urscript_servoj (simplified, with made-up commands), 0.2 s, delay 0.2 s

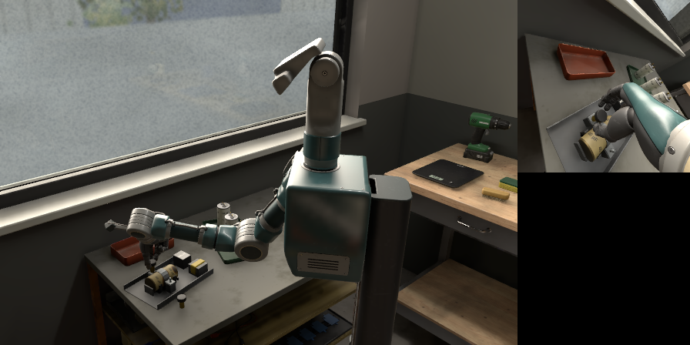R joints 29 16 -13 75 -17 -101 87, 577 -327 901, 1 0 -100, 6 -100 0, 35, tips 15 22 124, 24 71 126, 6 72 126, -10 40 66, -21 39 60. Torso joints 832. Base. Camera 31 973 1800, 14 -91 -39, -99 -16 1
servoj([0.5026, 0.2845, -0.2188, 1.3133, -0.3041, -1.7549, 1.5199])
rq_move(162)
set_thumb([0.015, 0.022, 0.124])
set_index([0.024, 0.071, 0.126])
set_middle([0.006, 0.072, 0.126])
set_ring([-0.010, 0.040, 0.066])
set_little([-0.021, 0.039, 0.060])
set_torso([0.832])
set_base([0.000, 0.000, 0.0000])

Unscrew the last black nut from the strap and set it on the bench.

servoj([0.5937, 0.2226, -0.1919, 1.1530, -0.3660, -1.8607, 1.7151])
set_thumb([0.015, 0.021, 0.124])
set_ring([-0.010, 0.041, 0.066])
set_base([0.000, 0.000, -0.0004])
